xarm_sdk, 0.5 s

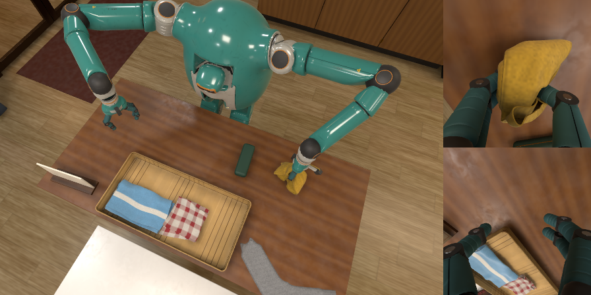R 410 -271 965, -1 0 -100, -87 49 1, 79, tips 0 -49 146, 12 48 147, -12 48 146. L 276 446 828, 0 1 -100, 97 -24 0, 7, tips 0 19 145, 12 -4 147, -12 -5 147. Base. Camera 766 326 1878, -40 -18 -90, -41 91 0
right.set_servo_cartesian([410.4, -271.0, 964.5, 179.6, -0.3, -119.7])
right.set_gripper_position(534)
right.move_thumb(0.0, -48.7, 145.5)
right.move_index(11.5, 47.8, 146.6)
right.move_middle(-11.5, 47.5, 146.4)
left.set_servo_cartesian([276.4, 446.3, 828.3, -179.9, -0.8, 76.2])
left.set_gripper_position(48)
left.move_thumb(0.0, 19.4, 145.2)
left.move_index(11.5, -4.4, 146.7)
left.move_middle(-11.5, -5.4, 146.8)
base.move(0.0, 0.0, 0.0)

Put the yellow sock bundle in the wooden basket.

right.set_servo_cartesian([410.2, -271.3, 964.8, 179.6, -0.3, -119.7])
right.set_gripper_position(538)
right.move_thumb(0.0, -49.0, 145.5)
right.move_index(11.5, 48.1, 146.6)
right.move_middle(-11.5, 47.9, 146.4)
left.set_servo_cartesian([299.1, 436.8, 913.2, -180.0, -0.9, 76.1])
left.set_gripper_position(1)
left.move_thumb(0.0, -10.6, 130.1)
left.move_index(11.5, 17.4, 133.9)
left.move_middle(-11.5, 17.5, 133.9)
